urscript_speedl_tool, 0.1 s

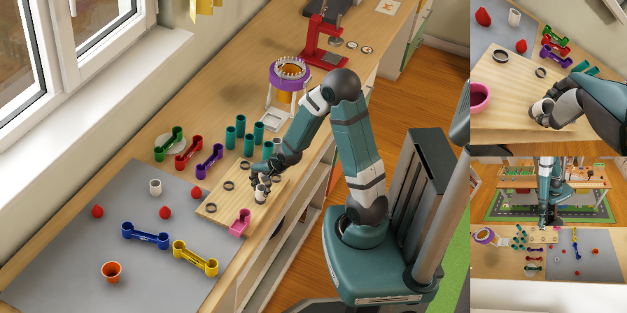R 157 1499 1388, 4 99 -15, -57 15 81, 30, tips 15 22 124, 21 67 125, 4 67 125. Base. Camera 1573, 3 70 72, 100 -5 0

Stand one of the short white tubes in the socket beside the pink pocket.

speedl(in_tool([-0.001, 0.005, 0.035, 0.00, 0.00, 0.00]), a=5)
rq_move(213)
set_thumb([0.000, 0.000, 0.000])
set_index([0.000, 0.000, 0.000])
set_middle([0.000, 0.000, 0.000])
set_base([0.000, 0.000, 0.00])
